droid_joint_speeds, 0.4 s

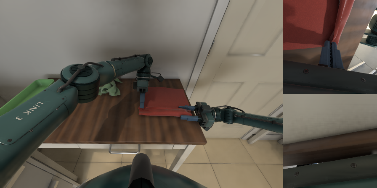R joints 67 60 -106 82 12 65 -131, 446 -192 862, 9 100 -1, -100 9 1, 46. L joints 88 -10 -109 30 124 -108 -54, 476 -3 877, -56 5 -83, -82 7 56, 2. Torso joints 344. Base. Head 0 42. Camera 113 0 1278, 74 0 -67, 0 -100 0

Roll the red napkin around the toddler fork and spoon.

[0.00, 0.01, 0.00, 0.02, 0.00, -0.01, -0.01, 0.67, 0.00, 0.00, 0.00, 0.00, 0.00, 0.00, 0.00, 0.97, 0.000, 0.000, 0.000, 0.000, 0.00, 0.00]
